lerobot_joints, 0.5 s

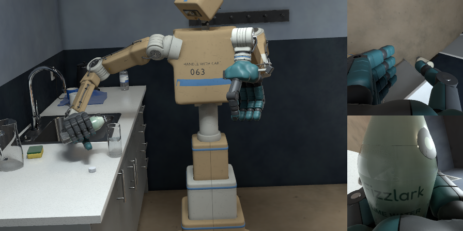R joints -34 67 86 20 48 59, 411 -569 155, 93 36 -1, 11 -27 96, 10, tips 0 -65 180, 43 -28 143, 14 -28 143, -14 -28 143, -43 -28 143. L joints 77 7 52 15 -103 166, 761 76 320, 36 -8 -93, 78 -53 34, 49, tips 0 39 180, 43 -35 184, 14 -35 184, -14 -35 184, -43 -35 184. Torso joints 627. Camera 2326 -108 772, -96 -3 -28, -2 100 -5
{"right_j1.pos": -33.9, "right_j2.pos": 67.4, "right_j3.pos": 86.4, "right_j4.pos": 19.6, "right_j5.pos": 47.7, "right_j6.pos": 58.8, "right_grip.pos": 7, "right_thumb_x.pos": 0.0, "right_thumb_y.pos": -64.6, "right_thumb_z.pos": 180.0, "right_index_x.pos": 42.7, "right_index_y.pos": -28.3, "right_index_z.pos": 143.1, "right_middle_x.pos": 14.2, "right_middle_y.pos": -28.3, "right_middle_z.pos": 143.1, "right_ring_x.pos": -14.2, "right_ring_y.pos": -28.3, "right_ring_z.pos": 143.1, "right_little_x.pos": -42.7, "right_little_y.pos": -28.3, "right_little_z.pos": 143.1, "left_j1.pos": 77.0, "left_j2.pos": 7.3, "left_j3.pos": 51.8, "left_j4.pos": 15.2, "left_j5.pos": -103.0, "left_j6.pos": 166.4, "left_grip.pos": 31, "left_thumb_x.pos": 0.0, "left_thumb_y.pos": 39.0, "left_thumb_z.pos": 180.5, "left_index_x.pos": 42.7, "left_index_y.pos": -35.5, "left_index_z.pos": 183.9, "left_middle_x.pos": 14.2, "left_middle_y.pos": -35.4, "left_middle_z.pos": 183.9, "left_ring_x.pos": -14.2, "left_ring_y.pos": -35.5, "left_ring_z.pos": 183.9, "left_little_x.pos": -42.7, "left_little_y.pos": -35.4, "left_little_z.pos": 183.9, "t1.pos": 627.1}

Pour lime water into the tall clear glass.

{"right_j1.pos": -33.5, "right_j2.pos": 66.8, "right_j3.pos": 86.0, "right_j4.pos": 17.8, "right_j5.pos": 47.2, "right_j6.pos": 64.6, "right_grip.pos": 0, "right_thumb_x.pos": 0.0, "right_thumb_y.pos": -63.1, "right_thumb_z.pos": 180.3, "right_index_x.pos": 42.7, "right_index_y.pos": -34.1, "right_index_z.pos": 133.5, "right_middle_x.pos": 14.2, "right_middle_y.pos": -34.1, "right_middle_z.pos": 133.5, "right_ring_x.pos": -14.2, "right_ring_y.pos": -34.1, "right_ring_z.pos": 133.5, "right_little_x.pos": -42.7, "right_little_y.pos": -34.1, "right_little_z.pos": 133.6, "left_j1.pos": 77.0, "left_j2.pos": 7.3, "left_j3.pos": 51.8, "left_j4.pos": 15.2, "left_j5.pos": -103.0, "left_j6.pos": 166.4, "left_grip.pos": 31, "left_thumb_x.pos": 0.0, "left_thumb_y.pos": 38.9, "left_thumb_z.pos": 180.4, "left_index_x.pos": 42.7, "left_index_y.pos": -35.5, "left_index_z.pos": 183.9, "left_middle_x.pos": 14.2, "left_middle_y.pos": -35.5, "left_middle_z.pos": 183.9, "left_ring_x.pos": -14.2, "left_ring_y.pos": -35.8, "left_ring_z.pos": 183.9, "left_little_x.pos": -42.7, "left_little_y.pos": -35.5, "left_little_z.pos": 183.9, "t1.pos": 627.2}
